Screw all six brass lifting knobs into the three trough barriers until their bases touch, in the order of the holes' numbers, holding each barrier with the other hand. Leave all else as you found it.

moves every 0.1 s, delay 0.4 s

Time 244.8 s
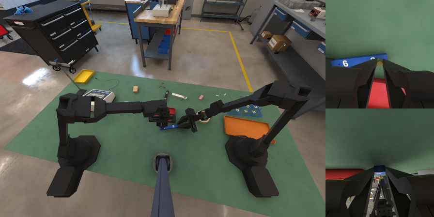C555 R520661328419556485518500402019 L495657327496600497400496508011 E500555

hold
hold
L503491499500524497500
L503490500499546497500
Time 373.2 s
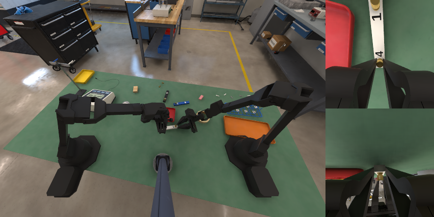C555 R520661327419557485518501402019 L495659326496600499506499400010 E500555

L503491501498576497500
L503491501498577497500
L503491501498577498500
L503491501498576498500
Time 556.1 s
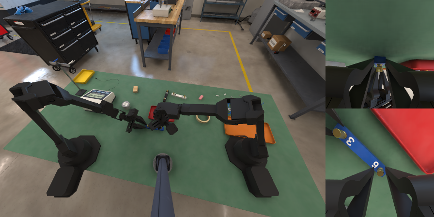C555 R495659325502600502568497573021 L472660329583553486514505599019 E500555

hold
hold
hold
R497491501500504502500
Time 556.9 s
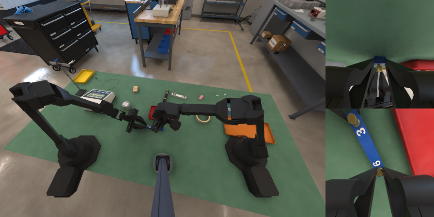C555 R495659325502600502549497587011 L472660329583553486514505599019 E500555

R497491500502577504500
R497491500502577504500
R496491500502577504500
R496491500502576504500
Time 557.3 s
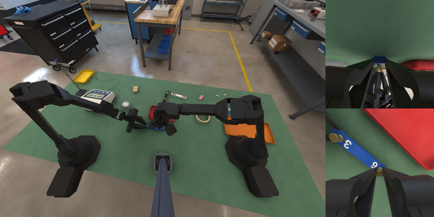C555 R495659325502600502587497549011 L472660329583553486514505599019 E500555

R496491500502576504500
R496491500502577504500
R496491500502577504500
R496491500502577504500
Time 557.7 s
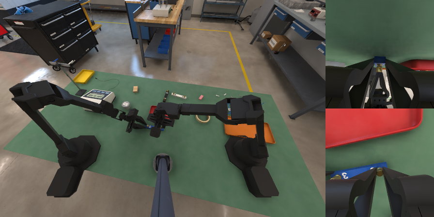C555 R495659325503600502593498462011 L472660329583553486514505599019 E500555

R496491501502576504500
R496491501502577504500
R496490501502577504500
R496490501502577504500
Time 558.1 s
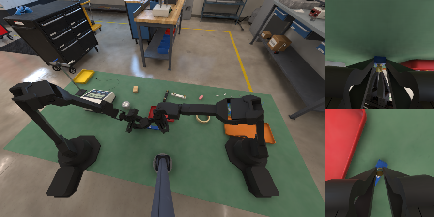C555 R496659325503600502529501404011 L472660329583553486514505599019 E500555

R496490501502577504500
R496490502502577504500
R496490501502577504500
R497490501502577504500
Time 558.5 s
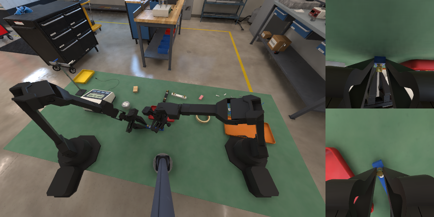C555 R496659325503600502443503418011 L472660329583553486514505599019 E500555

R497490501502577504500
R497490501502577504500
R497490501502577504500
R497490501502577504500
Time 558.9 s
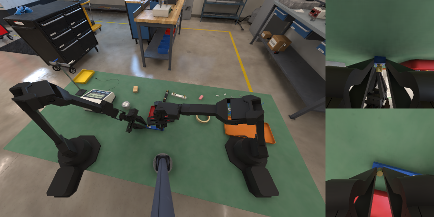C555 R495659325503600502400503493011 L472660329583553486514505599019 E500555

R497490501501577504500
R497490501501573504510
R497490501501552503500
R498490501501529503500
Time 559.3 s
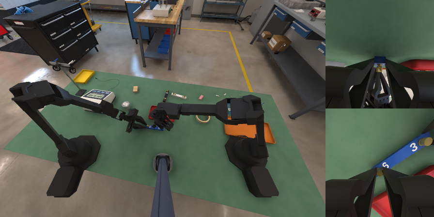C555 R495659325502600502432500574011 L472660329583553486514505599019 E500555

hold
R497490501501499502500
R497490501500476502500
R497490501500451501500
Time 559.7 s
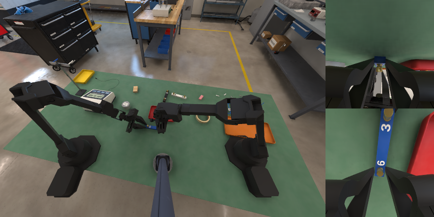C555 R495659325502600502500498600021 L472660329583553486514505599019 E500555

R497490501500433501500
R497490501500426501500
R496490501500424501500
R496490501500423501500
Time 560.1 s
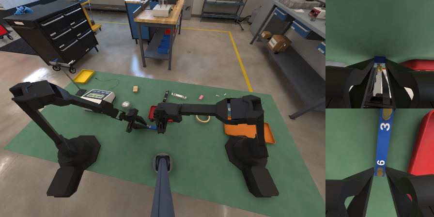C555 R495659325502600502491499600021 L472660329583553486514505599019 E500555

R497490501499423501500
R497490501499423501500
R497490501500423501500
R497490502500423501500
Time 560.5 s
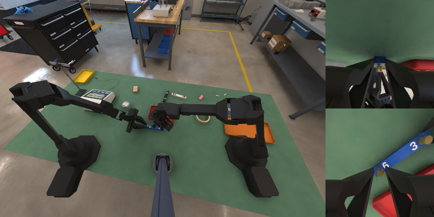C555 R495659325502600502419501559021 L472660329583553486514505599019 E500555

R497489502500423501500
R497489501500423500500
R497489501500424500500
R496489502500423501500
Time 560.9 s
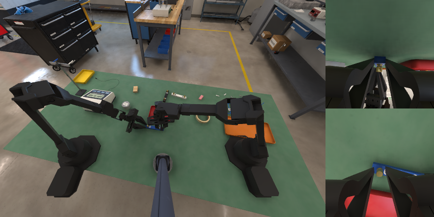C555 R495659325502600501404503474021 L472660329583553486514505599019 E500555

R495489501500423501500
R495489501499423501500
R495489501500423501500
R495489501499423501500
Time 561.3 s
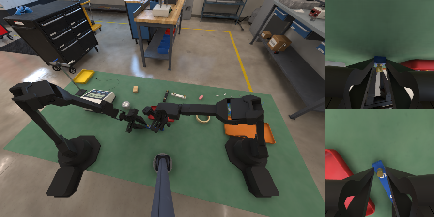C555 R496659325503600502460503408021 L472660329583553486514505599019 E500555

R494489501499423502500
R494489501499423502500
R494490501499423502500
R494490501500423502500
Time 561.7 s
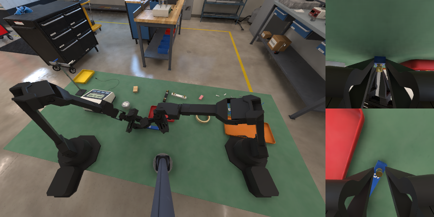C555 R496659325503600502547500412021 L472660329583553486514505599019 E500555

R495490501500423502500
R496490501500423501500
R497490501500423501500
R497490501500427501500
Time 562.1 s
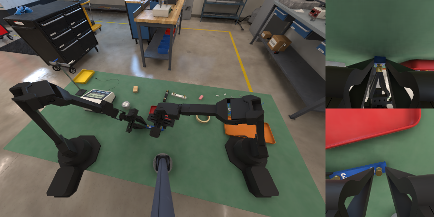C555 R496659325503600501598497481021 L472660329583553486514505599019 E500555

R497490501500448501500
R497490501500472502500
hold
hold
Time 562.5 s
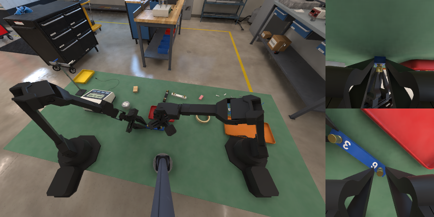C555 R495659325502600502576497565021 L472660329583553486514505599019 E500555

R497490501500499502479
hold
hold
hold
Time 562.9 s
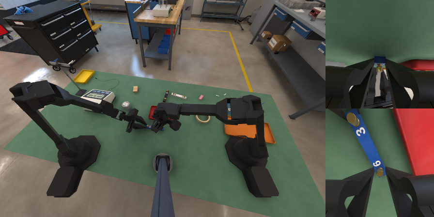C555 R495659325502600502549497587021 L472660329583553486514505599019 E500555

R496490501501504502500
R496490501501524503500
R496490501501549503500
R496490501502567504500
R496490501502575504500
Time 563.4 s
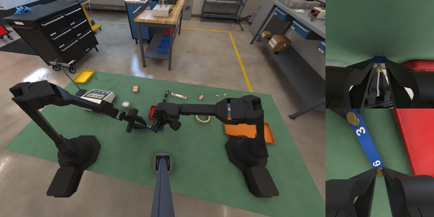C555 R495659325502600502549498587011 L472660329583553486514505599019 E500555

R496490501502576504500
R496490501502577504500
R496490501502576504500
R496490500502576504500
